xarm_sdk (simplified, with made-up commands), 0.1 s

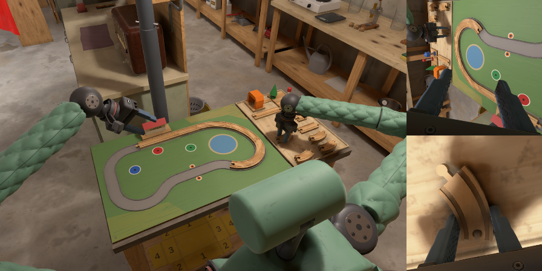R 631 -484 20, 0 0 -100, -100 2 0, 39. L 597 157 366, 0 -73 -68, 15 67 -72, 56. Base. Camera -121 265 965, 67 -29 -68, -41 -91 -2
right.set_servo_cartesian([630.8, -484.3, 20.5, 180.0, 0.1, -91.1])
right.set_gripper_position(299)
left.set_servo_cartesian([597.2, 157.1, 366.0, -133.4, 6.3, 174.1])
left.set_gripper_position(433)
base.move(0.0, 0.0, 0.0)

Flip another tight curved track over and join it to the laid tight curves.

right.set_servo_cartesian([630.7, -484.5, 25.7, 180.0, 0.1, -91.1])
right.set_gripper_position(194)
left.set_servo_cartesian([593.9, 84.8, 348.8, -122.7, 9.3, 174.3])
